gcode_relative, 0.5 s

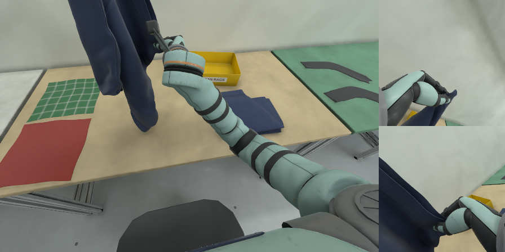R 556 -19 335, 74 62 -26, 64 -77 0, 0, tips 13 31 105, 18 41 105, 3 40 105. L 557 89 661, 9 -100 0, -100 -9 0, 0, tips 14 -33 106, 18 -43 106, 3 -40 105. Base. Head -12 49. Camera 121 -15 534, 57 -13 -81, -20 -98 2

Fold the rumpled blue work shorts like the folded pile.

T1 G91 G1 X-0.4 Y0.1 Z0.2
